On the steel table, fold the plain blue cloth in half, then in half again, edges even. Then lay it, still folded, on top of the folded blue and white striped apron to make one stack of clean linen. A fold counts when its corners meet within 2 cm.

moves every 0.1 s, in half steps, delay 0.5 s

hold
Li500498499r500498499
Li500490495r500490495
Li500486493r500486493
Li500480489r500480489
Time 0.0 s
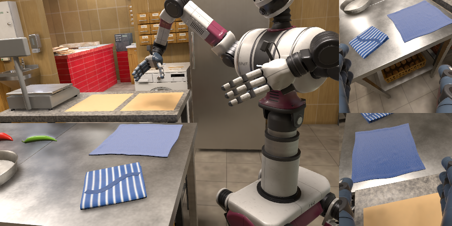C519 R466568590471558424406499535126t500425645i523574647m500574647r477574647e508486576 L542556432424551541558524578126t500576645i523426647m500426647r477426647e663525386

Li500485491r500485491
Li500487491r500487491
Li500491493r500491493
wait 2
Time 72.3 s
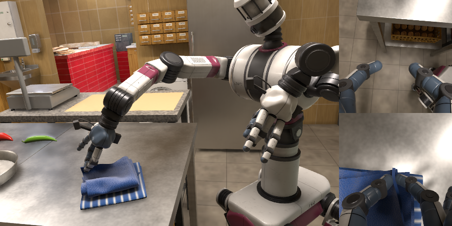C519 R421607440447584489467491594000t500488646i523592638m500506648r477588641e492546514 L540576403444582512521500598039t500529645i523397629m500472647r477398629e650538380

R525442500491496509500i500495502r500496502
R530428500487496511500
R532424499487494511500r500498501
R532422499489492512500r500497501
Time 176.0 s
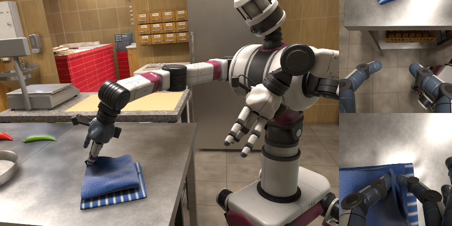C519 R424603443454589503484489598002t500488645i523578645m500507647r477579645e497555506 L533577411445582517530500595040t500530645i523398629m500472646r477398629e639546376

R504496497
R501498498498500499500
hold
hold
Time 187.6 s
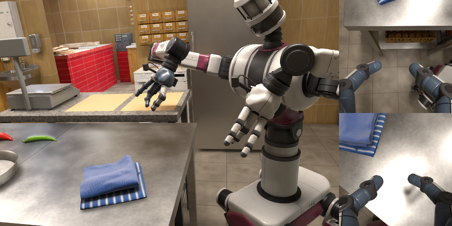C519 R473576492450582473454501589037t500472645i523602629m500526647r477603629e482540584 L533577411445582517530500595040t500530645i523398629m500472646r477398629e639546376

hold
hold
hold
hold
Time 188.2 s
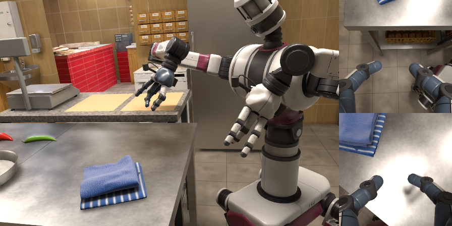C519 R473576492450582473454500589037t500472645i523602629m500526647r477603629e482540583 L533576411445582517530500595040t500530645i523398629m500472646r477398629e639546376

done
